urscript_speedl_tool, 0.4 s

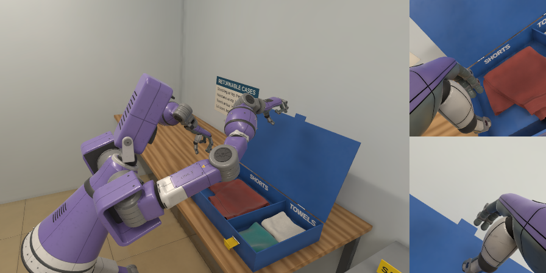R 347 320 1103, 60 73 33, 64 -68 36, 62, tips 15 8 124, 24 85 125, 7 85 125, -10 40 66. L 21 526 1140, 0 100 0, -87 0 -49, 43, tips 14 -18 124, 24 -76 126, 7 -76 126, -10 -40 66. Base. Camera 789, 2 37 93, 100 -6 0

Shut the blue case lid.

speedl(in_tool([0.000, 0.000, 0.000, 0.00, 0.00, 0.00]), a=5) # right
rq_move(90) # right
set_thumb([0.000, 0.000, 0.000]) # right
set_index([0.000, 0.000, 0.000]) # right
set_middle([0.000, 0.000, 0.000]) # right
set_ring([0.000, 0.000, 0.000]) # right
speedl(in_tool([0.000, 0.000, 0.000, 0.00, 0.00, 0.00]), a=5) # left
rq_move(140) # left
set_thumb([0.000, 0.000, 0.000]) # left
set_index([0.000, 0.000, 0.000]) # left
set_middle([0.000, 0.000, 0.000]) # left
set_ring([0.000, 0.000, 0.000]) # left
set_base([0.043, 0.000, 0.000])
